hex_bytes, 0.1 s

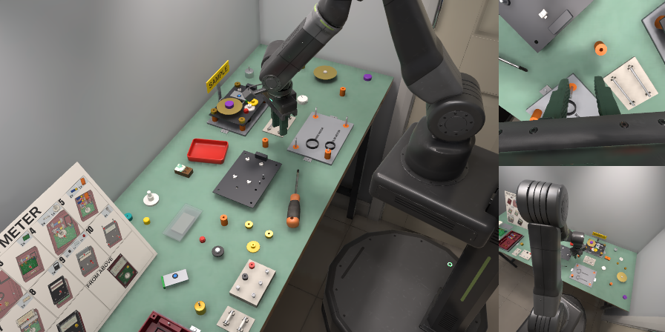R 44 858 945, 1 100 0, -46 1 89, 32. Base. Camera 947, -4 73 68, 100 5 0

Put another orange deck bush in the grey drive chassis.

86C871825800800800B66800800800
